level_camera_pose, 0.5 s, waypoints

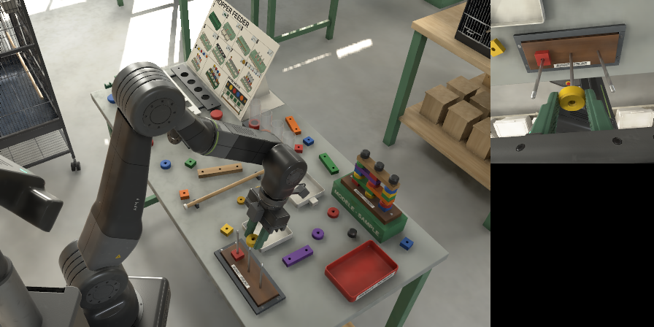R 34 986 717, -29 94 -18, 53 0 -85, 32. Base. Camera 1143, 1 71 70, 100 -1 0
R508746429471594482553500415032 B500500500

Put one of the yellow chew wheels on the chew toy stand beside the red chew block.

R506749428471594482554500416000
